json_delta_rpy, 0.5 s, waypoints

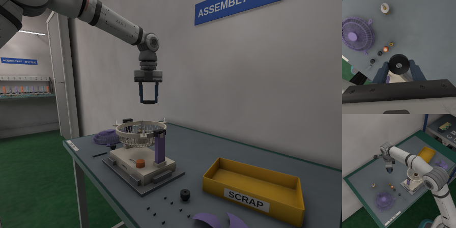R 644 -137 196, -1 -1 -100, 63 -78 0, 49. Base. Camera 98 -593 275, 83 53 -19, 54 -84 1

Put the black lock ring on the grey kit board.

{"arm": {"position": {"x": 35.1, "y": 24.1, "z": -135.3}, "rotation": {"roll": -0.2, "pitch": -0.6, "yaw": -49.3}, "grip": 0.35}}
